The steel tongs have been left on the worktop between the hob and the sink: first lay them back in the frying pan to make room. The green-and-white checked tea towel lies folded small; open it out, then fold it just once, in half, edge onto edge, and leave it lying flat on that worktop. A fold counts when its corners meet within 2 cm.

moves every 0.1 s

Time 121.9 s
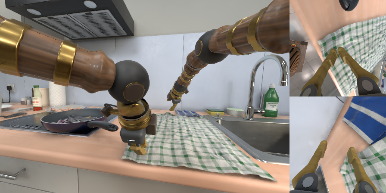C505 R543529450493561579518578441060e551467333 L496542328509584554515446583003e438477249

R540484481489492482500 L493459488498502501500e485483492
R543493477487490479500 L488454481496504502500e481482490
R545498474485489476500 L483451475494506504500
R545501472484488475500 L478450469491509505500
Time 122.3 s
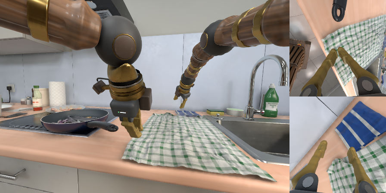C505 R555526446499571570539565435060e555462332 L493529324509586551519448583003e433468246

R545502472484488474500 L474448464490510506500e475476481
R545502472484488474500 L472447461489511506500e475478479
R544502472484488475500 L471447460488512506500e477480479
R543501472485488476500 L471447461488512506500e481479479
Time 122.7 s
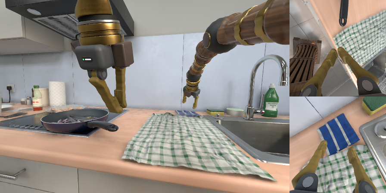C505 R572527437516582555567531433060e556461332 L483509311508592538534461586003e424457238

R540501474486489477500 L471447461488512507500e484481480
R533501478489491481500 L471446460488511507500e487482481
R523500483491494486500 L471447461488511507500e489484482
R513499489 L473451464489510506500e492486485
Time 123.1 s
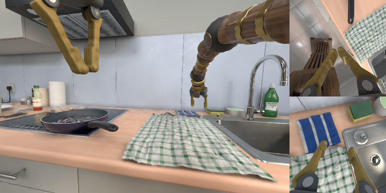C505 R583528432529584546579507439060e557460332 L474492299506596526546474585003e420448230

L477458469490509505500
L483469476492507504500
L489479483495505503500
L495488491
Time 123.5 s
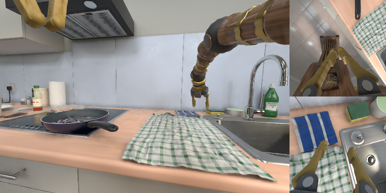C505 R586528431532584544580501440060e557461332 L465478289502599515557486581003e418442224

L498494496
L500498498499500500500
hold
hold
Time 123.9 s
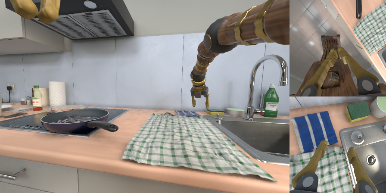C505 R585528431532584544580501440060e557461332 L465477288502599514558488581003e418442224

hold
hold
R500499495
L502500499
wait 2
R499502494499496500484
R497505492498492501500
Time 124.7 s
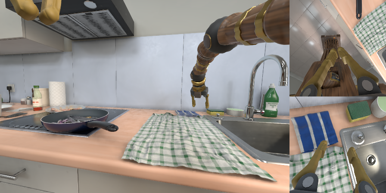C505 R585529430531584544581501441060e557461332 L465477288502599513557488581003e419442224

R494510490495486502500
R492514488493481503500
R491518487492477503500
R491520488492477504500
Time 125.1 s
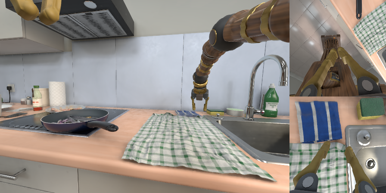C505 R582534428520588542591499458044e561460331 L465477288502599513558488581003e419442224

R493519490494482503500
R496518493496488502500
R499517495498493501500
R500515497
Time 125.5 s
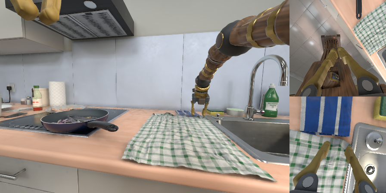C505 R580541427510591540597500475044e566464332 L465477288502599514558488581003e418442224

R501511497
R501507497
hold
hold
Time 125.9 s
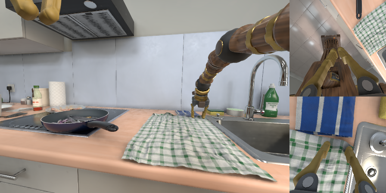C505 R581545428510591539597500476044e566468333 L465477288502599514557488581003e418442224

hold
R501499495500500500490
R502500496500500500490
R503500496500501500490
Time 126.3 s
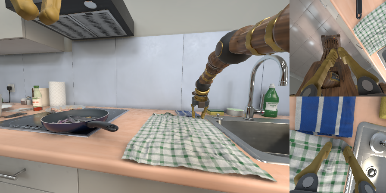C505 R581545428510592539597500476034e567469333 L465477288502599514557488581003e419442224

R502499495501501500490
R501499495501500500490
R500498495501500500490
R500498495500500500490
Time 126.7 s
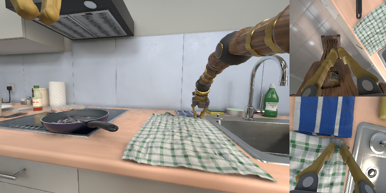C505 R581545428510591540597500476017e567469333 L465477288502599514558488581003e419442224

R501498494500500500493
R501498494500500500495
hold
R501497494
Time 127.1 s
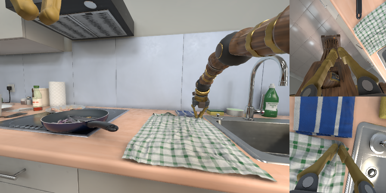C505 R581545428510591539597500476002e567470333 L465477288502599514558488581003e419442224

R500495493
R500491492
R499484490
R499478488
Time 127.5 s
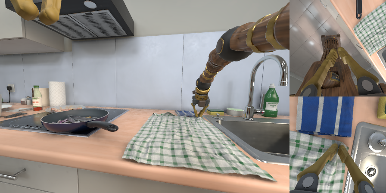C505 R581543427510591539597500476002e567467332 L465477288502599513558488581003e419442224

R499473486
R499473486
R499478488
R500484490
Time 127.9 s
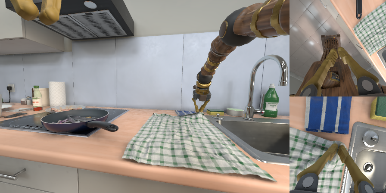C505 R580535424510591540597500476002e567457330 L465477288502599513558488581003e419442224

hold
hold
hold
hold
R501495494
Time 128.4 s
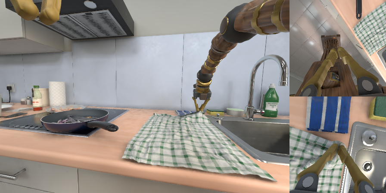C505 R580533423510591539597500476002e567455329 L465477288502599513558488581003e419442224

R500491491
R498484486
R496478481
R495472473498499500500
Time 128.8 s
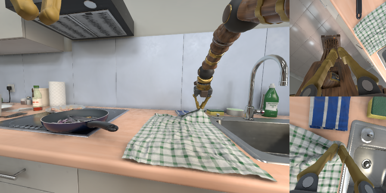C505 R579528419510591539597500476002e567448326 L465477288502599513558488581003e418442224

R494467466495498500500
R493464459492497501500
R492463454490497501500
R491463451488496501500
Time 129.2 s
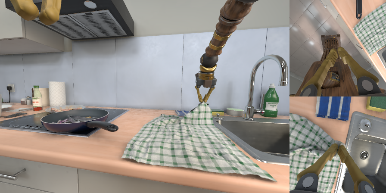C505 R576517406507595532598499479002e566434318 L465477288502599513558488581003e419442224

R491463449486495501500
R491463448485495502500
R490465448484495502500
R490469447484495502500
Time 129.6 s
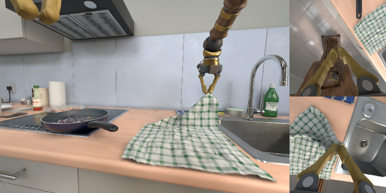C505 R573505388504599516599498485002e567423307 L465477288502599513558488581003e419442224

R489476447485495501500
R490487446485495501500
R490497445485495502500
R490509444484495502500e480496498
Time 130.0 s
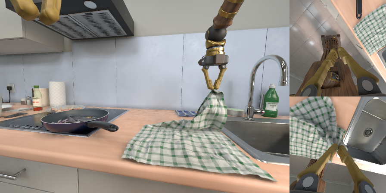C505 R569501370502600499600498491002e566416298 L465477288502599513558488581003e419442224

R489517443485495502500e472498502
R489523443485495501500e464500506
R489525444485495502500e469502507
R490525447487496502500e477504508
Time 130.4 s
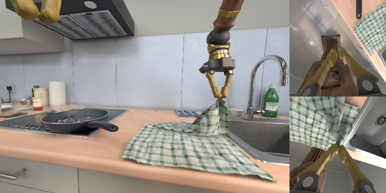C505 R565509351501598482600499497002e559413295 L465477288502599513557488581003e419442224

R491525451488496502500e485505509
R493524456491497501500
R493524460493497500500
R494524464495498500500
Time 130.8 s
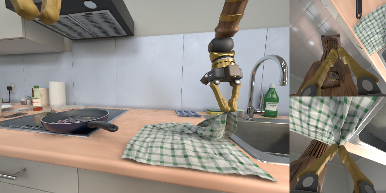C505 R562518336501596472600499501002e557413294 L465477288502599513558488581003e419442224

R495524468496499500500
R496524470497499501500
R496523471497499501500
R496520474
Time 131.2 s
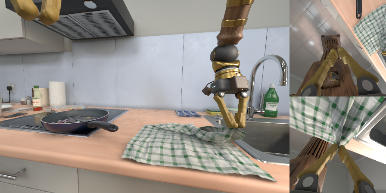C505 R560526326501595468600500502002e556413295 L465477288502599513558488581003e418442224

R497516478
R498512484499500500500
R500508489
R501504493
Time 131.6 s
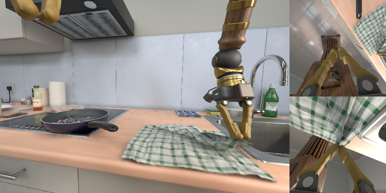C505 R559531320501594467600500503002e556414296 L465477288502599513558488581003e418442224

hold
hold
R501499499
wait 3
R503499499
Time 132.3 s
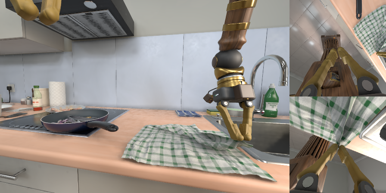C505 R559531320501594467600500503002e556414296 L465477288502599513558488581003e418442224

hold
hold
hold
R502501499
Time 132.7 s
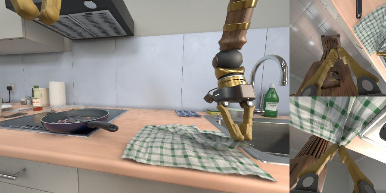C505 R559531320500594467600500503002e556414296 L465477288502599514558488581003e418442224

R502504499
R503510498
R503514497
R503518497
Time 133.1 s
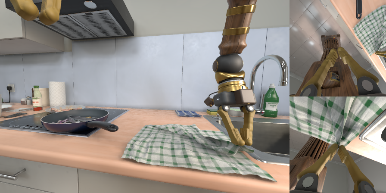C505 R560535320501594466600500503002e556416299 L465477288502599514558488581003e418442224

R503520497
R503520497
R503518497
R503514497
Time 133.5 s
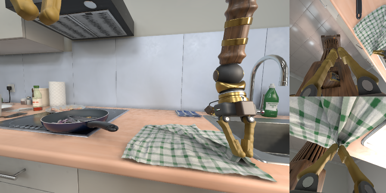C505 R560542319501594466600500503002e557420304 L465477288502599514558488581003e418442224

R503509498
hold
R502501499
hold
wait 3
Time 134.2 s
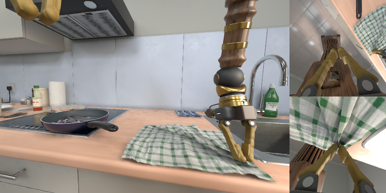C505 R560544319501594466600500503002e557421306 L465477288502599514558488581003e418442224

R502499499500500500534
R502498499
R501496500
R501494500
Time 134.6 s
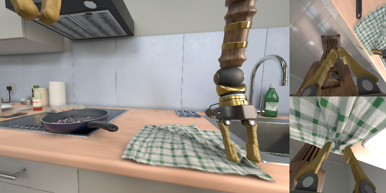C505 R560543319500594466600500503036e557421306 L465477288502599513558488581003e418442224

R501490503501500500500
R501485506502500500500
R501480511503500500500
R500477516504500500500
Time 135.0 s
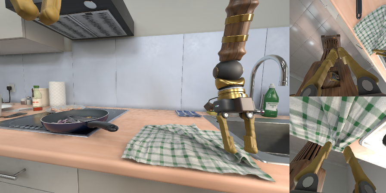C505 R560538322500595469600500503036e557418303 L465477288502599513558488581003e418442224

R499477525506500500500
R498479533506500499500
R497484543507500499500
R497490551508500500500
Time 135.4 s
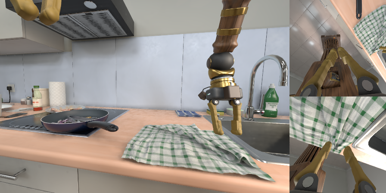C505 R559532332501597475600500503036e555416299 L465477288502599514558488581003e418442224

R496496557509501500500
R497500561509501500500
R496502564510501500500
R496503564510501500500
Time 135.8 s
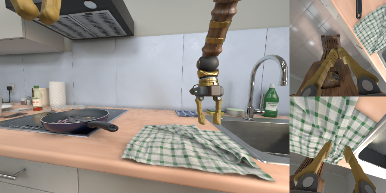C505 R557531356501599486600499501036e555421306 L465477288502599514558488581003e418442224

R496503562510501500500
R497502559509501500500
R498502551508501501500
R499501542507501501500
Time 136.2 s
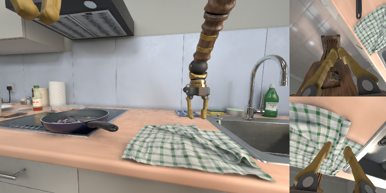C505 R555532376500600495600500500036e554429315 L465477288502599514558488581003e418442224

R499501530506501500500
R500500519
R500500509503500500500
hold
